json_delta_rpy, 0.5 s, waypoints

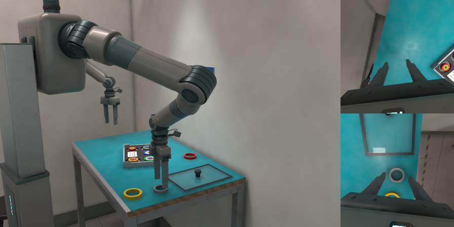R 327 -330 48, 0 -1 -100, -35 -94 1, 84. L 541 420 129, 0 0 -100, 26 -97 0, 64. Camera -435 -1243 612, 65 73 -22, 74 -67 -1

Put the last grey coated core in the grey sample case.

{"right": {"position": {"x": -1.0, "y": 1.9, "z": -26.5}}, "left": {"position": {"x": -0.2, "y": -0.1, "z": 0.1}}}
